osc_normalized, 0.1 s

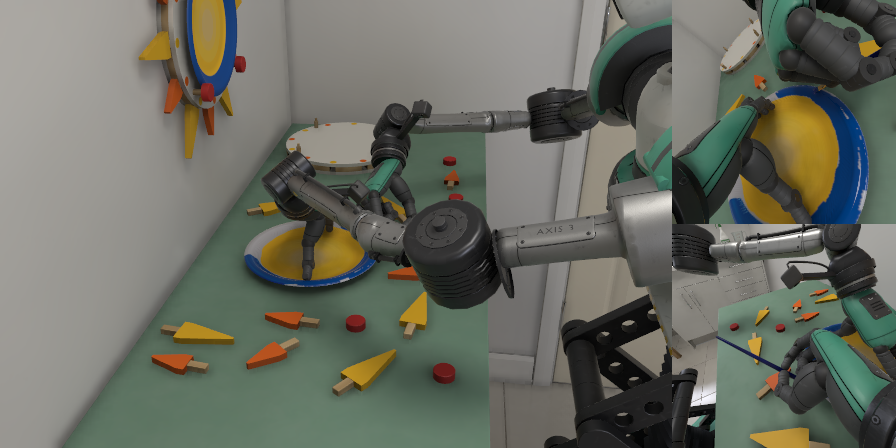R 425 -121 63, -53 47 -70, 64 77 4, 0, tips 17 38 106, 19 54 108, 7 45 62, -10 43 56, -22 42 51. L 576 -133 2, 0 -1 -100, -2 100 -1, 96, tips 15 36 106, 21 -130 107, 4 -130 108, -13 -131 105, -31 -125 83. Base. Camera 331 878 603, 18 -87 -46, -98 -19 -3

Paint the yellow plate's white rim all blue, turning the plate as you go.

[0.002, -0.003, 0.031, 0.000, 0.000, 0.000, 1.00, 0.000, 0.000, 0.000, 0.000, 0.000, 0.000, 0.000, 0.000, 0.000, 0.000, 0.000, 0.000, 0.000, 0.000, 0.000, 0.000, 0.000, 0.000, 0.000, 0.000, 0.000, -1.00, 0.000, 0.000, 0.000, 0.000, 0.000, 0.000, 0.000, 0.000, 0.000, 0.000, 0.000, 0.000, 0.000, 0.000, 0.000, 0.000, 0.000, 0.000]
